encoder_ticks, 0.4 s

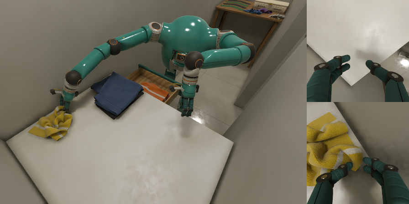R joints 104 65 -90 29 -99 61 -45, 688 -643 827, 24 -50 -83, -78 -61 14, 24, tips 0 -21 146, 12 20 147, -12 20 147. L joints 129 39 -79 66 -91 90 -111, 653 45 966, 27 5 -96, -94 -22 -28, 36, tips 0 27 145, 12 -26 147, -12 -26 147. Torso joints 366. Base. Camera 1078 -16 1490, -64 -13 -76, -23 97 2
3231,2786,1023,2374,920,2744,1535,24,0,-21,146,12,20,147,-12,20,147,3520,2492,1147,2804,1010,3069,781,36,0,27,145,12,-26,147,-12,-26,147,366,0,0,2048

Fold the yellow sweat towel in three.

3221,2774,1026,2357,923,2736,1530,24,0,-21,146,12,21,147,-12,21,147,3520,2491,1147,2803,1010,3069,780,36,0,27,145,12,-26,147,-12,-26,147,366,0,0,2048
